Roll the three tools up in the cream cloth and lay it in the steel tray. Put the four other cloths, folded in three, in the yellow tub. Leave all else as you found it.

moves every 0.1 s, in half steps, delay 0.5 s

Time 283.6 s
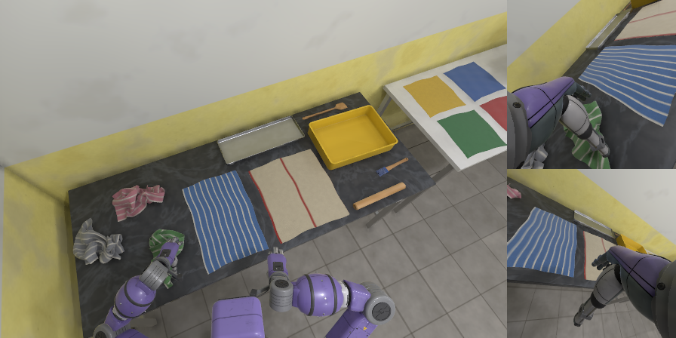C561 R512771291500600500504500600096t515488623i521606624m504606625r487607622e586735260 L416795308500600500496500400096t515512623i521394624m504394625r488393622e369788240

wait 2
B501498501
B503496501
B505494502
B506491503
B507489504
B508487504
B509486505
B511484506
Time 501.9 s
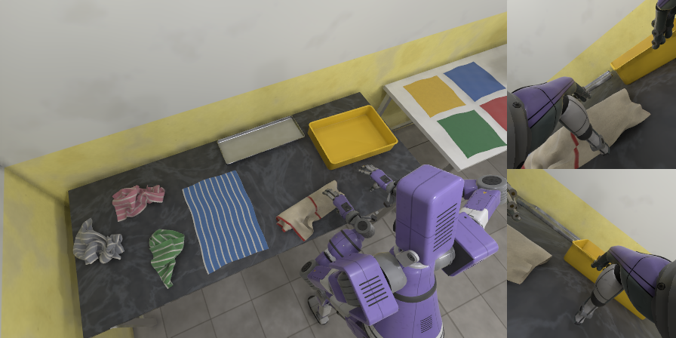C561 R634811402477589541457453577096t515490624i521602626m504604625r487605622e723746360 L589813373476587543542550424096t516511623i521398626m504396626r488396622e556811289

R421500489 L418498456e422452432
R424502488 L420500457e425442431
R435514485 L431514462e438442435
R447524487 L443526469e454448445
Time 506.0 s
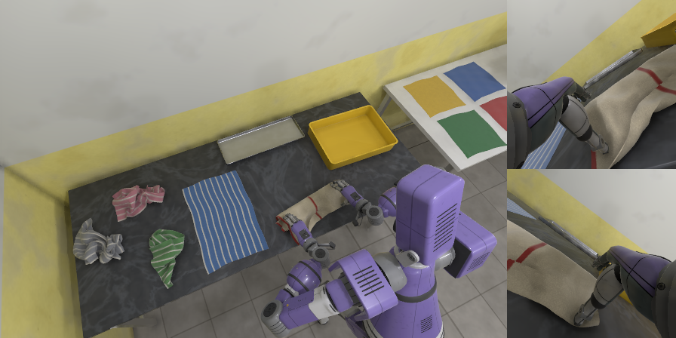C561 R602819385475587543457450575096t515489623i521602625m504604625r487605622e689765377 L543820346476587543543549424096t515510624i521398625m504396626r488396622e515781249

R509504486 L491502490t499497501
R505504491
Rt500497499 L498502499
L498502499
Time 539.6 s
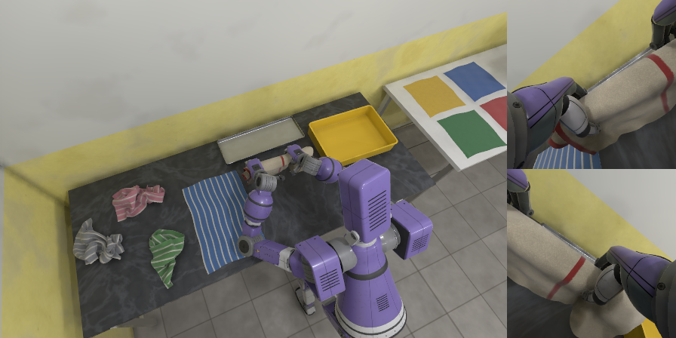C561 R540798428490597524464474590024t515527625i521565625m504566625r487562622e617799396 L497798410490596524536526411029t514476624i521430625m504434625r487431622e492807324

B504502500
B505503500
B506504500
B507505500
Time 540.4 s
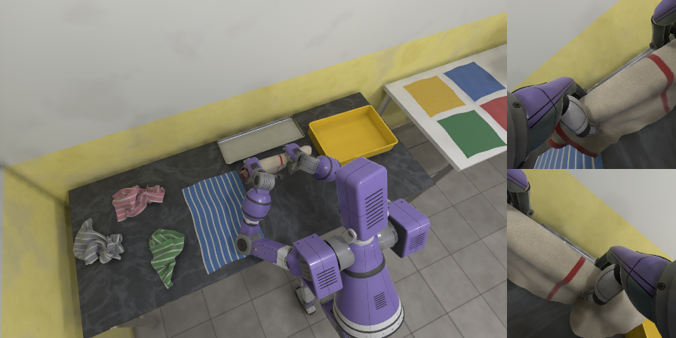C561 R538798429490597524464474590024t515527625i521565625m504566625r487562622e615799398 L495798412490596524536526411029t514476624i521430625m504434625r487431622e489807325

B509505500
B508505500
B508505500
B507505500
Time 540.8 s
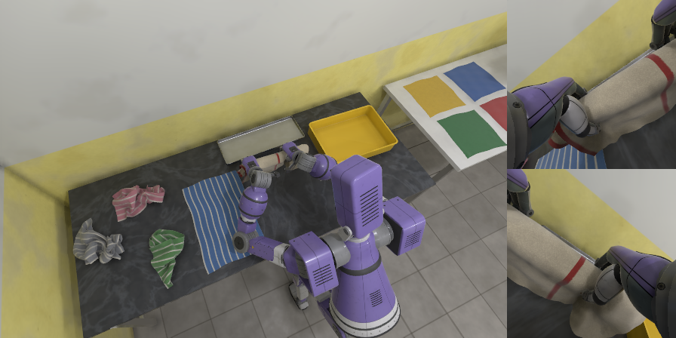C561 R534798432490597524464474590024t515527625i521565625m504566625r487562622e611799401 L492798414490596524536526411029t514476624i521430625m504434625r487431622e486807328

B506504500
B505503500
B504503500
B503502500
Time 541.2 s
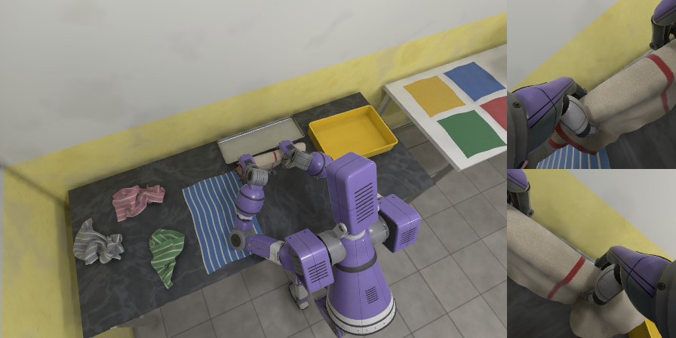C561 R531798434490597524464474590024t515527625i521565625m504566625r487562622e608799403 L488798417490596524536526411029t514476624i521430625m504434625r487431622e482807330

hold
hold
B501501500
B503502500
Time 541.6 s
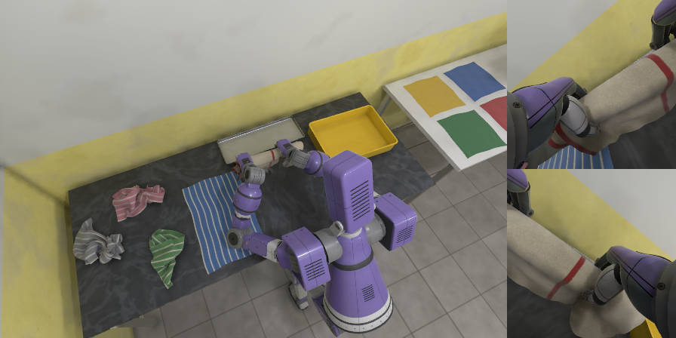C561 R529798436490597524464474590024t515527625i521565625m504566625r487562622e605799405 L486798418490596524536526411029t514476624i521430625m504434625r487431622e480807332

B504503500
B505503500
B507504500
B508505500
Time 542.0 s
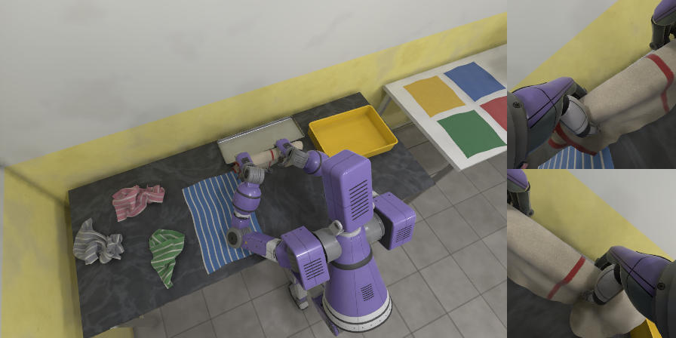C561 R528798436490597524464474590024t515527625i521565625m504566625r487562622e605799405 L485798419490596524536526411029t514476624i521430625m504434625r487431622e480807332

B508505500
B508505500
B508505500
B509506500
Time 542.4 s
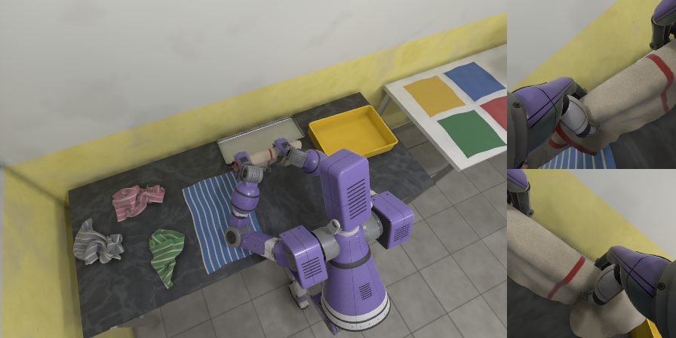C561 R526798437490597524464474590024t515527625i521565625m504566625r487562622e603799406 L483798420490596524536526411029t514476624i521430625m504434625r487431622e478807334

B509506500
B508505500
B507505500
B507504500
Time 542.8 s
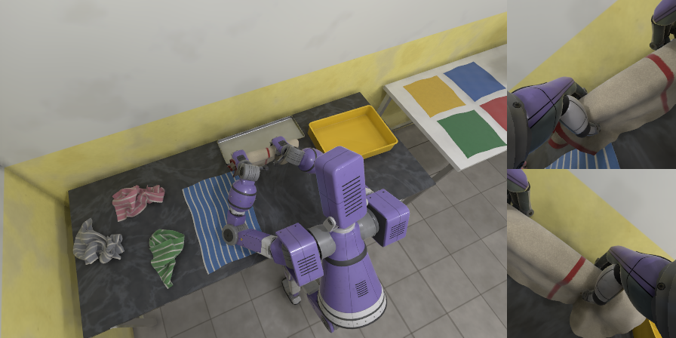C561 R523798440490597524464474590024t515527625i521565625m504566625r487562622e599799409 L480798423490596524536526411029t514476624i521430625m504434625r487431622e474807336

B506504499
B505503500
B503502500
hold
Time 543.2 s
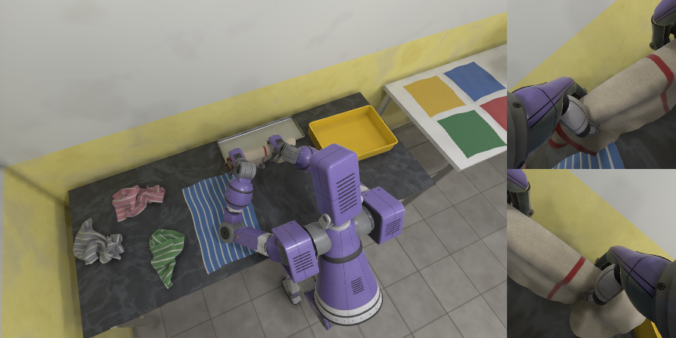C561 R519798442490597524464474590024t515527625i521565625m504566625r487562622e596799411 L476798425490596524536526411029t514476624i521430625m504434625r487431622e471807338

B501501500
B502501500
B505503500
B506504500
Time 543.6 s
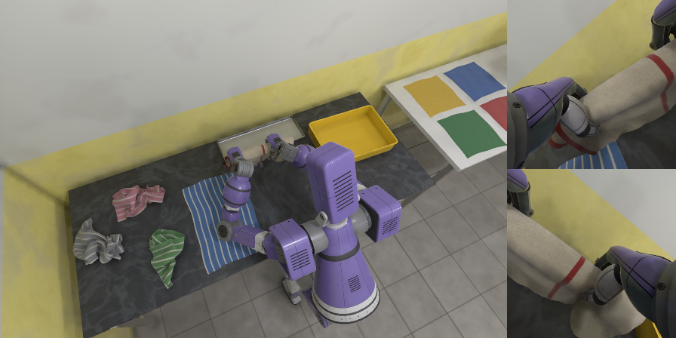C561 R517798444490597524464474590024t515527625i521565625m504566625r487562622e594799413 L474798427490596524536526411029t514476624i521430625m504434625r487431622e469807340

B507504500
B506504500
hold
hold
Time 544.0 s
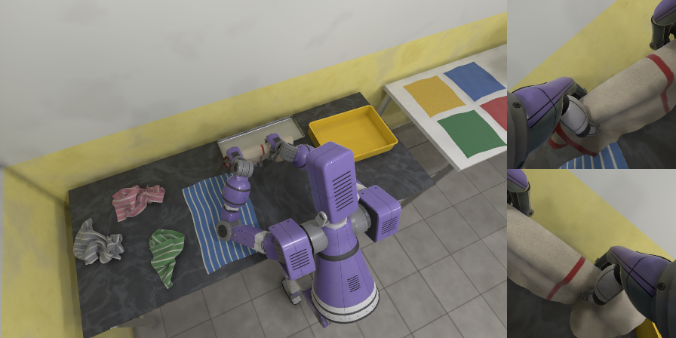C561 R516798444490597524464474590024t515527625i521565625m504566625r487562622e593799413 L474798427490596524536526411029t514476624i521430625m504434625r487431622e468807341

hold
hold
hold
hold
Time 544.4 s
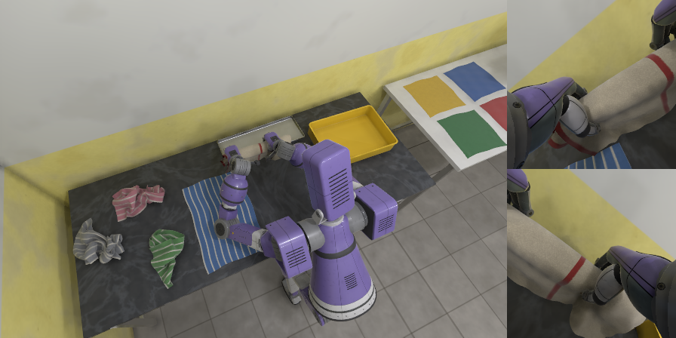C561 R514798446490597524464474590024t515527625i521565625m504566625r487562622e591799415 L471798429490597524536526411029t514476624i521430625m504434625r487431622e465807342

hold
hold
hold
hold
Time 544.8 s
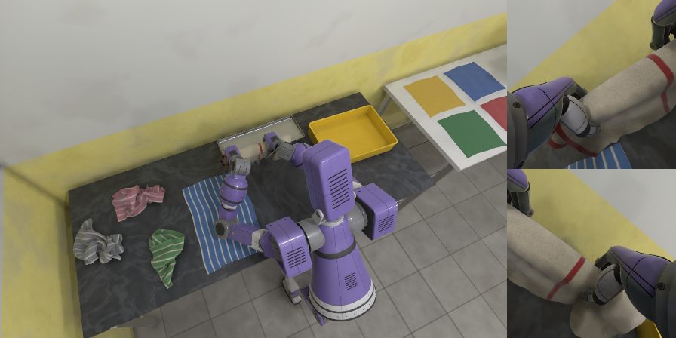C561 R514798446490597524464474590024t515527625i521565625m504566625r487562622e591799415 L471798429490596524536526411029t514476624i521430625m504434625r487431622e465807342

hold
hold
hold
hold
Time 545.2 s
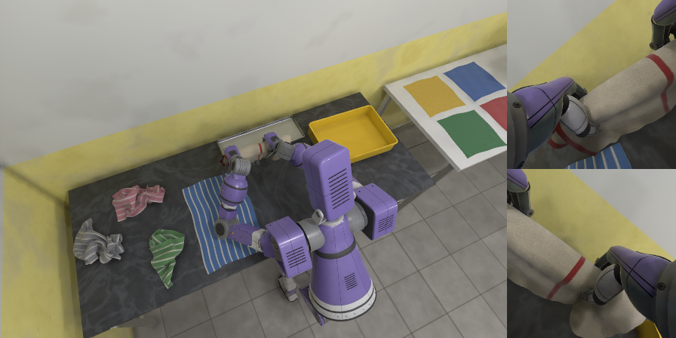C561 R514798446490597524464474590024t515527625i521565625m504566625r487562622e591799415 L471798429490596524536526411029t514476624i521430625m504434625r487431622e465807342

hold
hold
R502494511504500501500e511488510 L502494511504500501500
R504490525508500503500e521478518 L504490525506500502500
R505486540509500503500e524480517 L507486539509500503500
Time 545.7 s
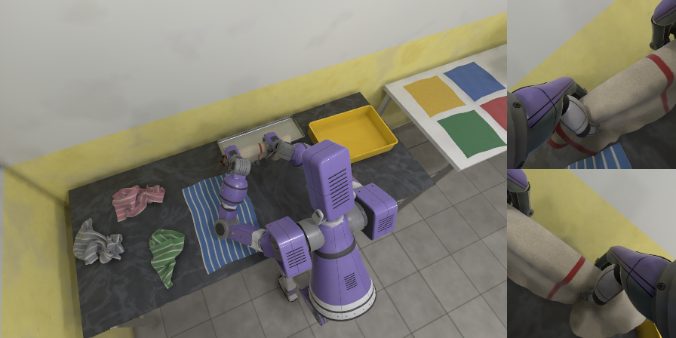C561 R514798446490597524464474590024t515527625i521565625m504566625r487562622e591799415 L471798429490596524536526411029t514476624i521430625m504434625r487431622e465807342

R506484549513500505500e524488511 L508484550513500505500
R507482558514500507500 L507482558517500506500
R505484563516500508500 L505486563516500508500
R505490568519500507500e518508502 L505490568516500508500
R504494567519500507500 L504494567519500507500
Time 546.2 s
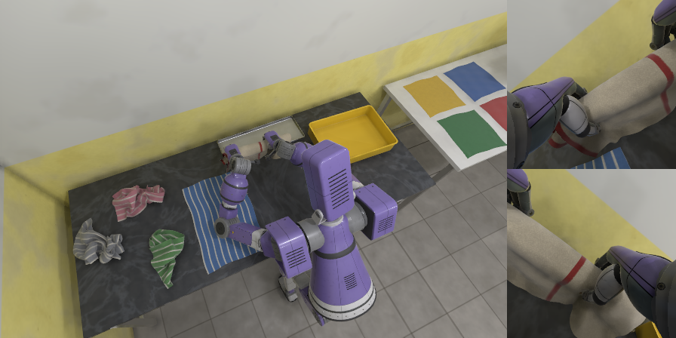C561 R514797450489596527465471589024t515527625i521565625m504566625r487562622e594796417 L472797432489596527536529411029t514476624i521430625m504434625r487431622e467807345

R502498565516500508500 L502498565519500507500
R502500565518500509500 L502500565518500509500
R502506566518500509500 L502504566518500509500
R500508566516500508500 L499508568519500507500
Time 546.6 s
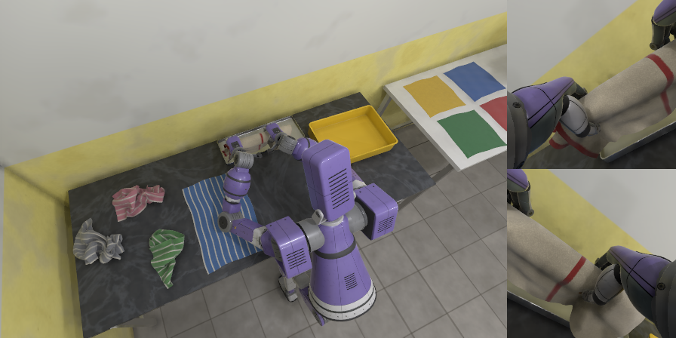C561 R516793463485591538466460585024t515526625i521565625m504566625r487562622e598795419 L473793446485592537534540415029t514476624i521430625m504434625r487432622e471806352

R498512565519500507500 L498514565519500507500
R496518560519500507500 L496518560519500507500
R496530545514500507500 L496528547517500506500
R496536530511500506500 L497538533511500504500
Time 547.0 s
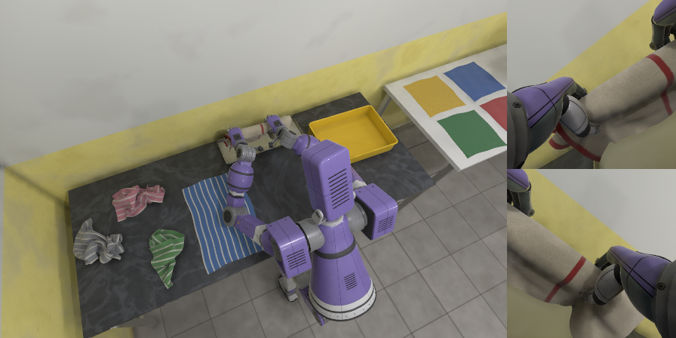C561 R516793477481585549468447579024t515526625i521565625m504566625r487562622e601797419 L473793460480585548532552421029t514476624i521430625m504434625r487432622e476807358

R496534516 L496536516506500502500
R497526508504500501500 L497528508504500501500
R499512504 L499514504
hold
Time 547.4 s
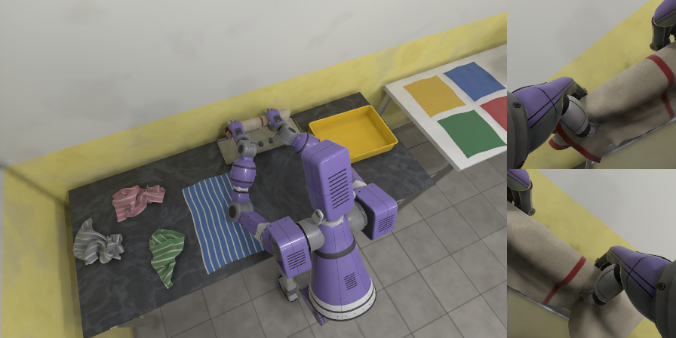C561 R515796491477577559471437572024t515526625i521565625m504566625r487561622e601799418 L473796474476577559529563428028t514476624i521430625m504434625r487432622e482809362

hold
R501498498
Re505494504
hold
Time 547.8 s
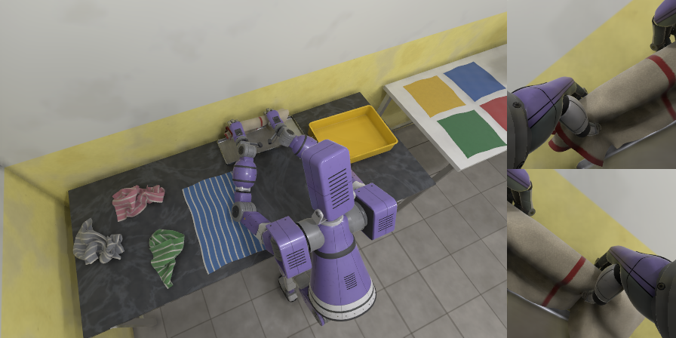C561 R515803495475574562472433569024t515526625i521565625m504566625r487561622e600802416 L472803478475574562528567431028t514476624i521430625m504435625r487432622e484811361

hold
hold
hold
hold
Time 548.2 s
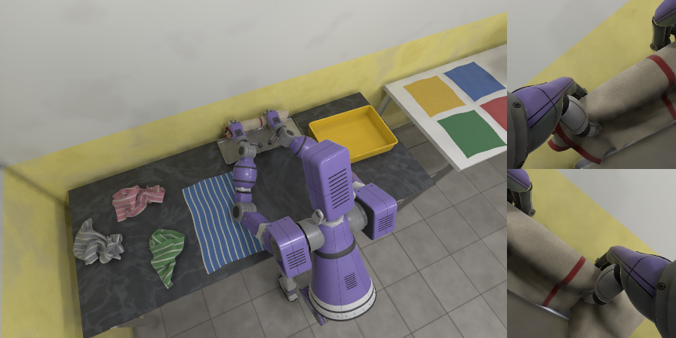C561 R515803495475574562472433569024t515526625i521565625m504566625r487561622e600801416 L472803478475574562528567431028t514476624i521430625m504435625r487432622e484811361

hold
hold
hold
hold
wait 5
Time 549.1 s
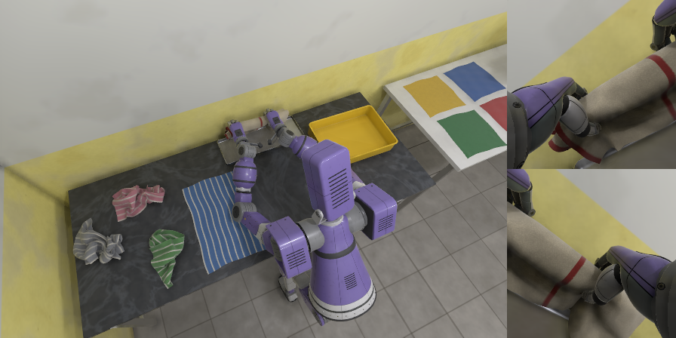C561 R515803495475574562472433569024t515526625i521565625m504566625r487561622e601801417 L472803478475574562528567431028t514476624i521430625m504435625r487432622e484811361

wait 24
R502500494 L502500494
R505502487 L505502487
R509504480 L509504480e493510483
R511506476 L511506476e492512480
R511508474 L512510472e495516479
R512514472 L512512472e497518478
R501500503500500500500 L501500503500500500500r500501500
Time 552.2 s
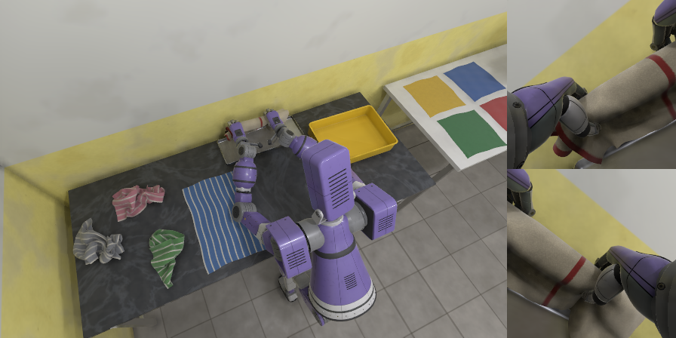C561 R515803494475574562472433569024t515526625i521565625m504566625r487561622e601802416 L472803477475574562528567431028t514476624i521430625m504435625r487432622e484812360

hold
R493494508 L495506509
hold
L497506508r500501500
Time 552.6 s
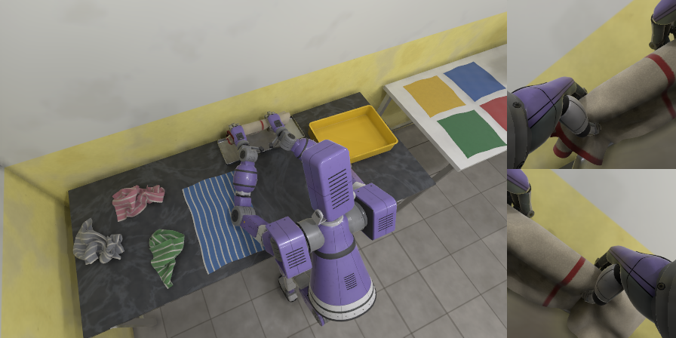C561 R517803489475574562472433568024t515526625i521565625m504566625r487561622e605804415 L475802472475573563528568432028t513475624i521430625m504435625r487432622e483814357

L496502501
L500498500e489492496
L500502500500500500500e479486493
Le477482494
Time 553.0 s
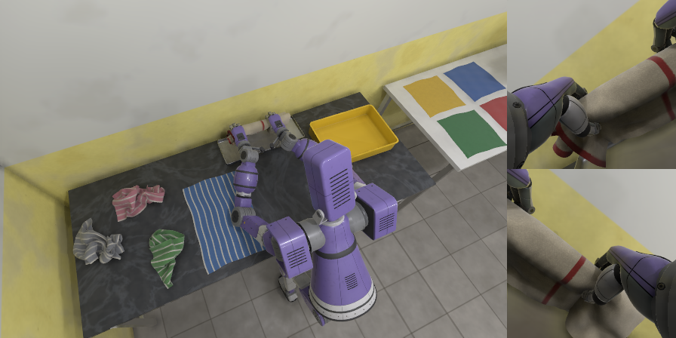C561 R517804490474574562472433569024t515526625i521565625m504566625r487561622e604804415 L475803472474573563528568432028t514475624i521430625m504435625r487433622e483814357

L501496498r500501500
hold
hold
Lr501502500
